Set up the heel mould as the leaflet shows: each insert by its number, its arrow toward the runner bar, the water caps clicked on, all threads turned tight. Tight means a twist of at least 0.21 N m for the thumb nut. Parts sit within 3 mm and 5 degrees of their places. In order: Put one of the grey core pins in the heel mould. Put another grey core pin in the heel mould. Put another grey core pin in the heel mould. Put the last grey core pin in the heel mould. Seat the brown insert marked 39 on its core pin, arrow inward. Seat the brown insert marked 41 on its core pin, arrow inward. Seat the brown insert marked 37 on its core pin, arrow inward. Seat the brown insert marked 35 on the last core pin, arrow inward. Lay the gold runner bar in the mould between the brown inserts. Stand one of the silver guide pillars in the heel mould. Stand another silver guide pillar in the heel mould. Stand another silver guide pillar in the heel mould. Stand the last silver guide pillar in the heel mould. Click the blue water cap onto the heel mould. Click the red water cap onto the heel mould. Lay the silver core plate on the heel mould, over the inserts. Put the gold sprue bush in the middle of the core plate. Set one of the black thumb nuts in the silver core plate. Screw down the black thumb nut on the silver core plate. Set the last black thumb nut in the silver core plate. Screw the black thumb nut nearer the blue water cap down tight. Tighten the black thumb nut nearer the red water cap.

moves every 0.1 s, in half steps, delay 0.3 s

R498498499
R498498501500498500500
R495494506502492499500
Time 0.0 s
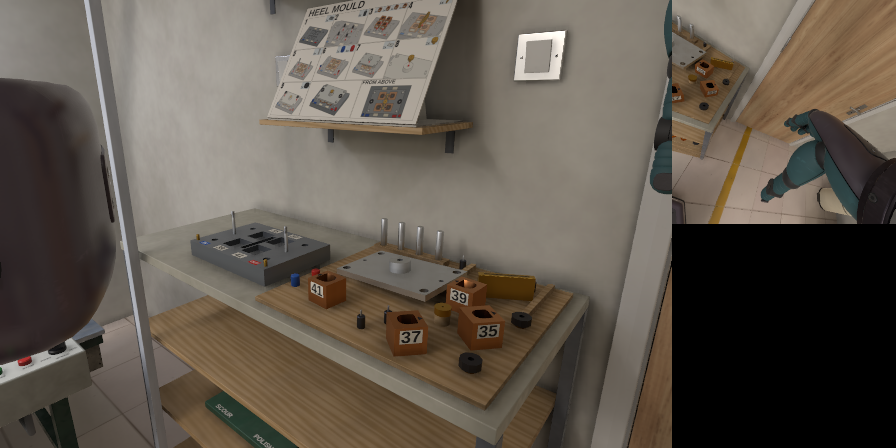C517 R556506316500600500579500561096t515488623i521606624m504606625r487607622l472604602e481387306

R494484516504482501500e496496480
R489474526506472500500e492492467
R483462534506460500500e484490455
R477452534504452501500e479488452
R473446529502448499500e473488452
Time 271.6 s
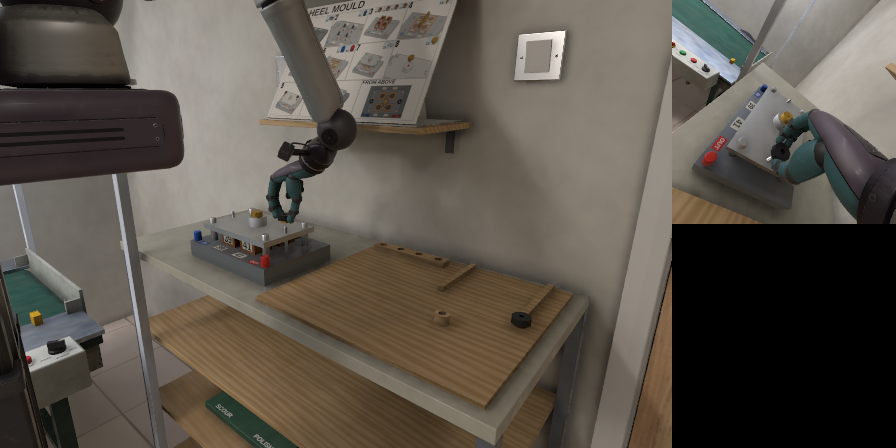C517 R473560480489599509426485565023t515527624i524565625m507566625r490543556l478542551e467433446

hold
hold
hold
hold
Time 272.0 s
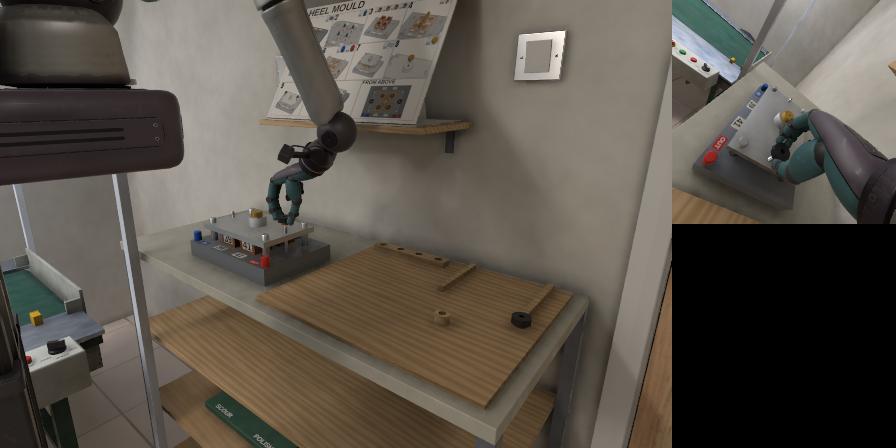C517 R473561480489599510426485565023t515527624i524565625m507566625r490543556l478542551e467434447

R501498496
hold
hold
R501498496
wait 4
R500498494499500498500
R500500492499500496500
hold
R499502496
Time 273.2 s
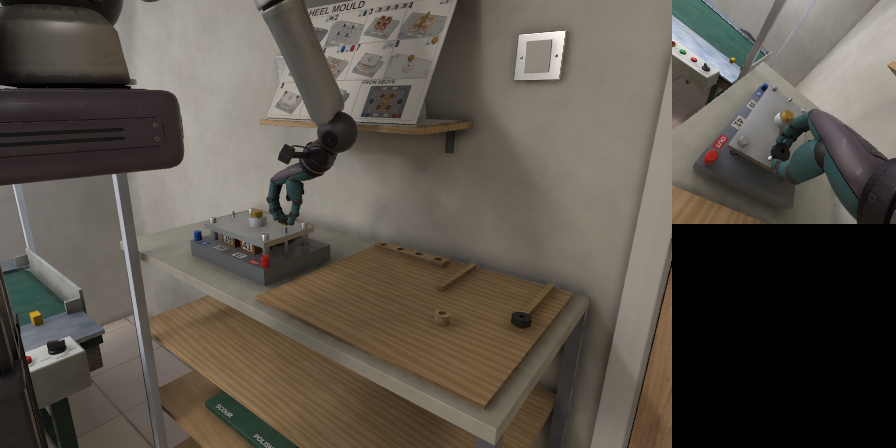C517 R473561480489599510426485565023t515527624i524565625m507566625r490543556l478542551e468434447

R499504498
R500504500
R499506498t500520494m499489496
R499506498
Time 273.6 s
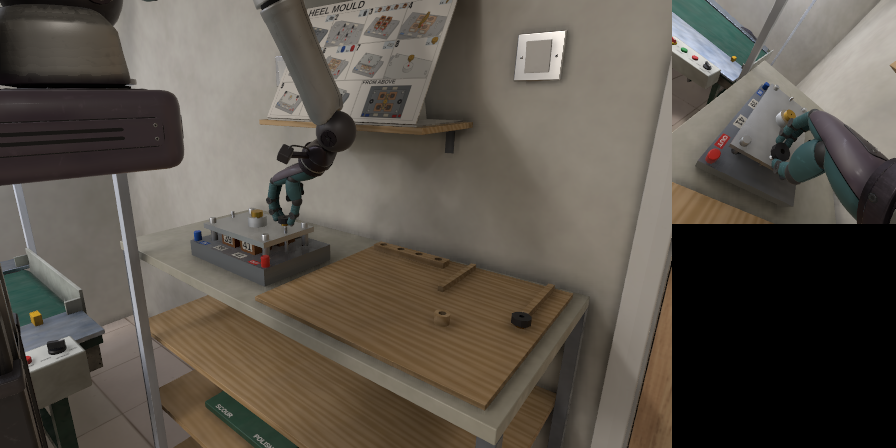C517 R473561479490599509426487565023t515527624i524565625m507566625r490543556l478542551e467434447

R499510496
R499512498
R499510498
R499506498
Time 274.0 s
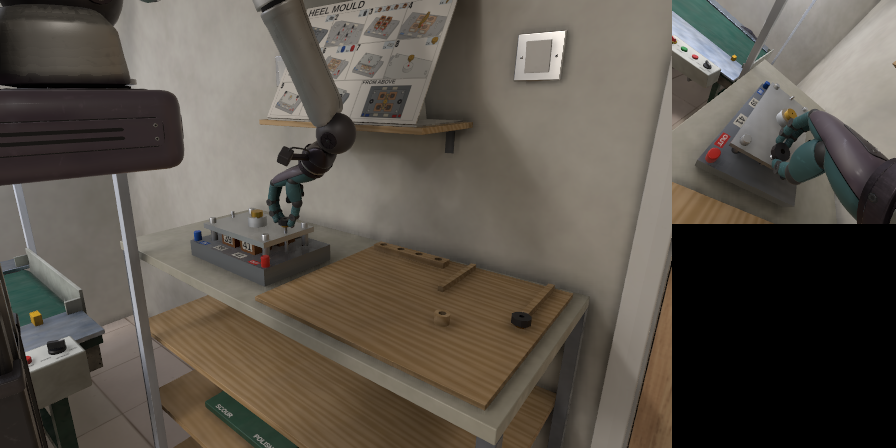C517 R473562479490599509425487565023t515527624i524564625m506566625r490543555l478542551e467435447

hold
hold
hold
R501500496t501521493m499488495
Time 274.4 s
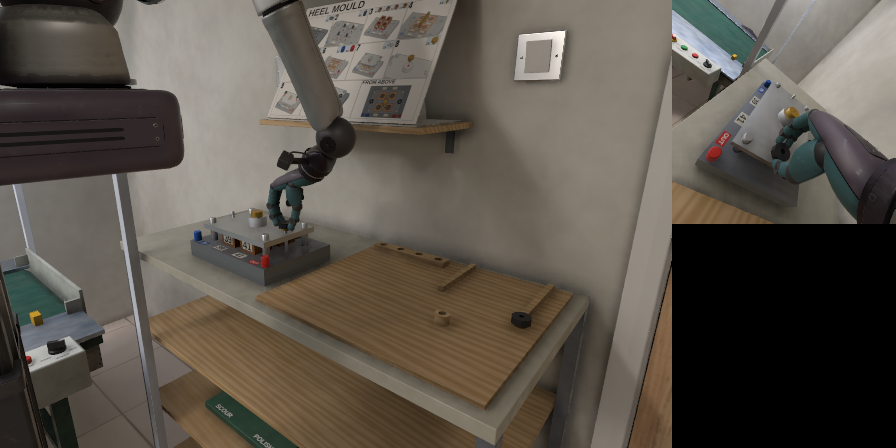C517 R473564479490599509425487565023t515527624i524564625m506566625r490543556l478542551e468436448

R501502496502506499500
R499502498502530499500
R499500498502560499500
R499498498502586499500e535466462
R498498499500598500500e541466456
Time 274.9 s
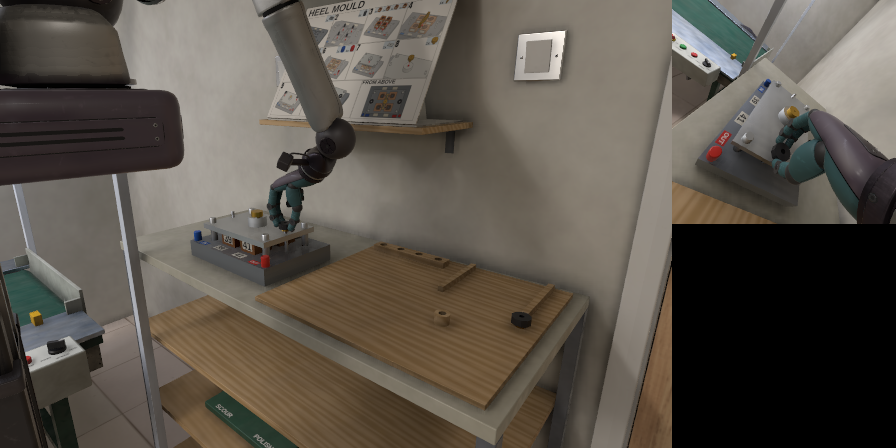C517 R473565479491599510427487567022t515528624i524564625m505566625r490543556l478542551e468436447

R497496497501604502500
R497498497499606502500
R497498497500608500500
R499498496499608498500
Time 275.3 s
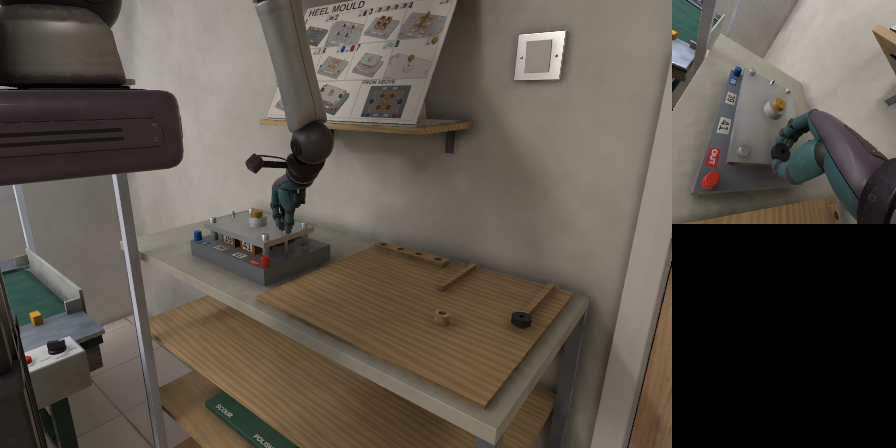C517 R473565479496599513463486592023t515527624i524564625m505565625r490543555l478542551e472432443

R499498496499608498500e386498551
R501498496499608498500
R501498496499606498500
R501496496499602498500
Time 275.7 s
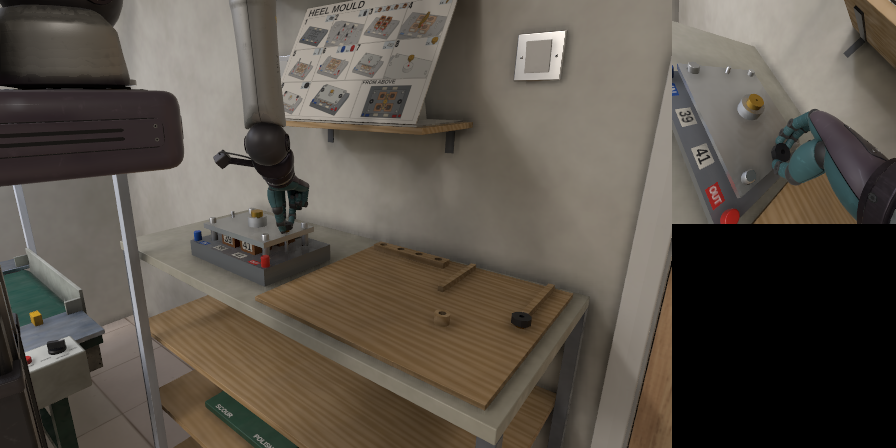C517 R473565480503599513521486597022t514527624i524564625m505565625r490543555l478542551e467430445

R501496496499598498500
R501496498499594498500e408504515
R499498498501596498500e469506507
R499498498502600499500t499522493m500490496e540512501
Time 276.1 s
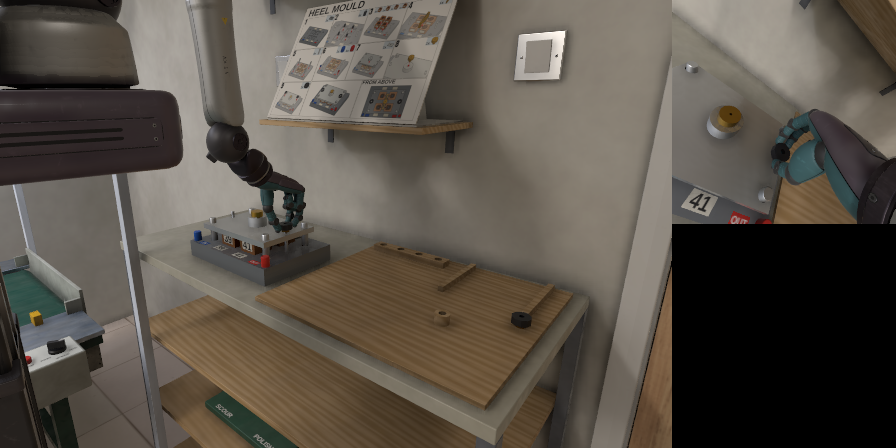C517 R473565480510599509571487570022t515527624i524564625m505565625r490543555l478542551e447430451

R501498498500604500500e573524501
R503498497498618501500
R503498495496634501500
R501498496497632503500
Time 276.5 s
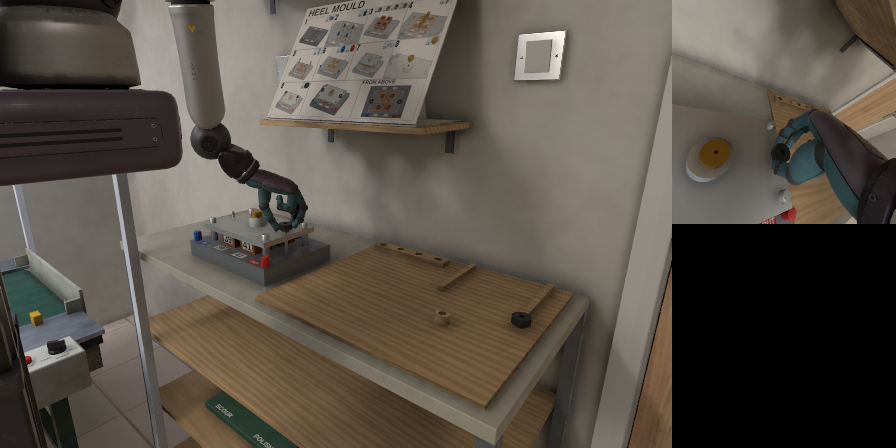C517 R473565480514599504596486524022t514527624i524563625m505565625r490543555l478542551e439431453

R498498494497618503500
R498496494497580503500
hold
R498496492498518501500
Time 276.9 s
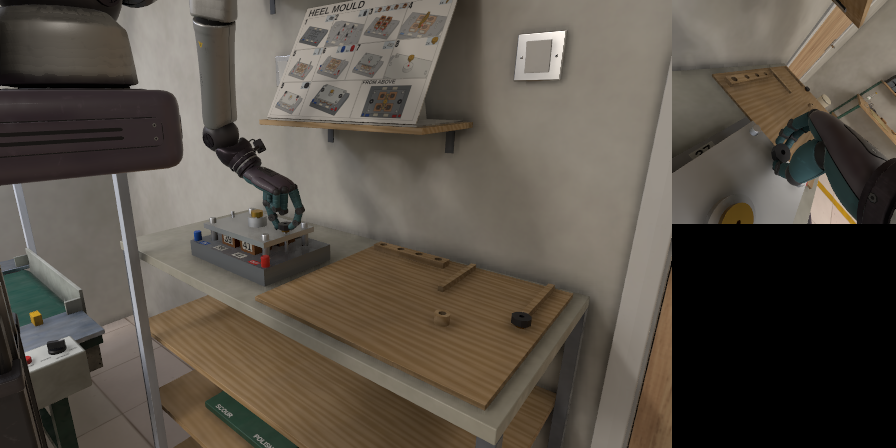C517 R473565480512599494589486457022t513527624i524563625m505565625r490543555l478542551e450438454

hold
hold
hold
R496496495497498497500t500513497i499496499m500494498
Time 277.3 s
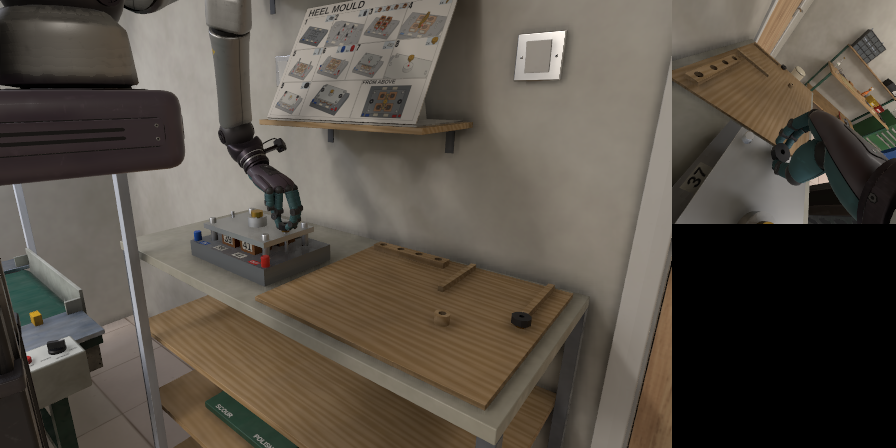C517 R473565480509599490574487435023t514527624i524563625m505566625r490543555l478542551e455443455

R494496495496496493500t500501500i500499500m500499500
R494496495496494493500t500498500i500502500m500502500
R496498495498488494500t499496500i500503500m500504500
R496498495499464496500t499493500i500508500m500507500r500499502l500499501
R498498494499432498500i499508500r500499504l500499503
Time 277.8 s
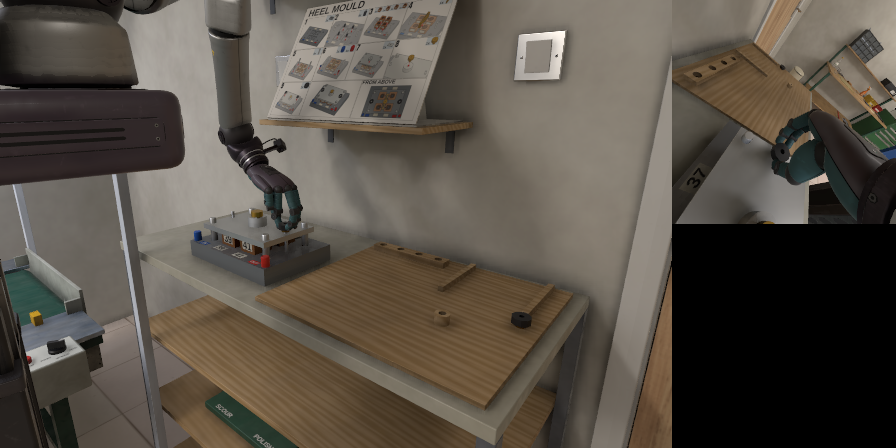C517 R473565480511599490574485435024t515526624i524564625m505566625r490543555l478542551e455443455

R500498494499396498500t500496500i499507500r500498507l501498506e448448493
R500496494502372499500t501499500i499502500m501501500
R498498492500370500500l501500502e422444490
R495498491500380500500r500500502l500500502e427460493
